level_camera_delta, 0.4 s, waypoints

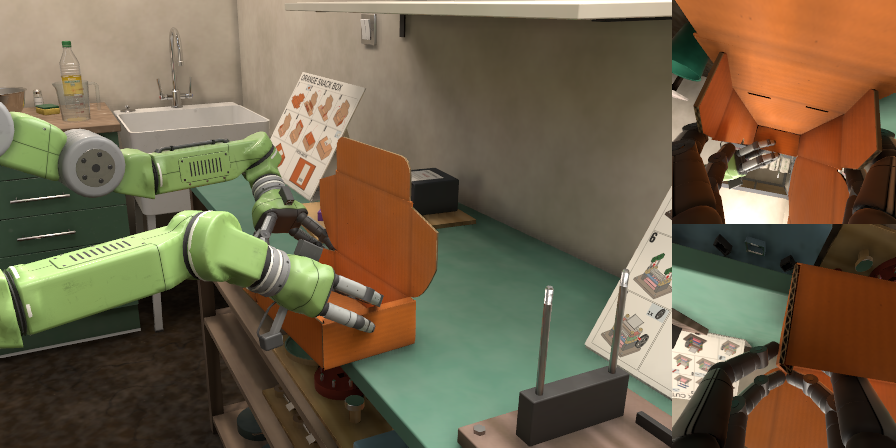R 35 401 805, 76 53 38, -54 19 82, 7, tips 18 -11 145, 18 12 144, -18 10 143, -18 -6 143. L -66 418 1007, 34 57 -75, 83 19 53, 126, tips 19 86 138, 18 -81 142, -18 -67 148, -18 75 146. Base. Camera 470, 0 32 95, 100 1 0

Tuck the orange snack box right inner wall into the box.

R499510500500500500493t500515493i500482492m500486494r500513494 L500500500500500500500t500500500i500500501m500498499r500498501 B500500500
